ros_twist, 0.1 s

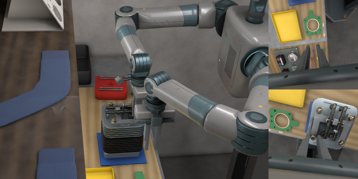R 496 52 238, 0 0 -100, 7 -100 0, 25. L 496 338 340, 0 0 -100, -100 0 0, 22. Base. Camera 796 1455 1394, -16 -80 -58, -99 15 6

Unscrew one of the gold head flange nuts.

right_twist: {linear: {x: 0.007, y: 0.007, z: 0.006}, angular: {x: -0.03, y: -0.03, z: -1.94}}
right_gripper: {position: 0.025}
left_twist: {linear: {x: 0.000, y: 0.000, z: 0.000}, angular: {x: 0.00, y: 0.00, z: 0.00}}
left_gripper: {position: 0.022}
cmd_vel: {linear: {x: 0.000, y: 0.000}, angular: {z: 0.00}}
